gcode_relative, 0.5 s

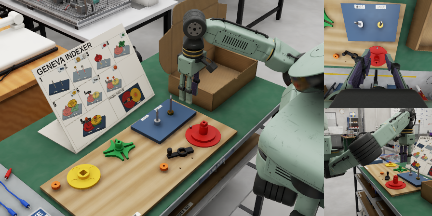R 627 -110 159, 1 0 -100, 11 -99 0, 39. Base. Camera -90 769 926, 56 -58 -59, -72 -69 0

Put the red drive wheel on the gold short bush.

G91 G1 X-55.1 Y-0.3 Z-45.2 A-0.1 B-0.2 C3.6 S39.1
